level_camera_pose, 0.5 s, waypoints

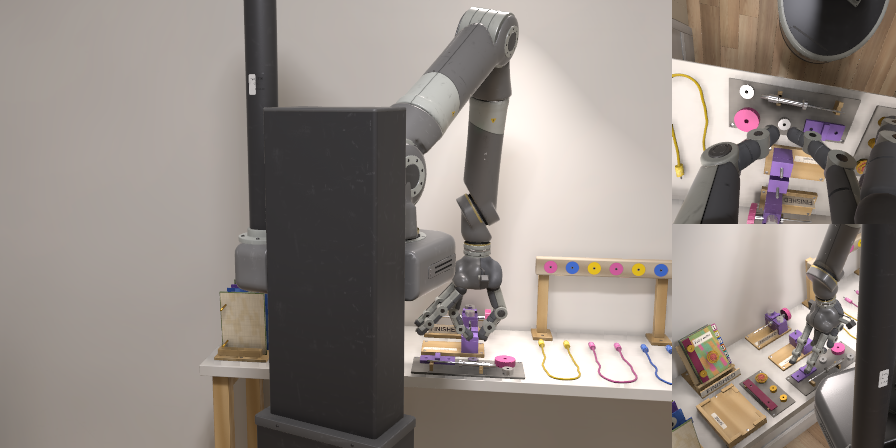R 310 537 1680, 0 100 0, -100 0 5, 9, tips 0 -18 176, 30 123 158, 0 14 178, -30 123 158. Base. Camera 621, 0 17 99, 100 1 0
R578634670500600500400500505009t500500500i500500500m500500500r500500500 B500500500

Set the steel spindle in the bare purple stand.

R576641654500600500401500510083t500464500i500501499m500538500r500501499
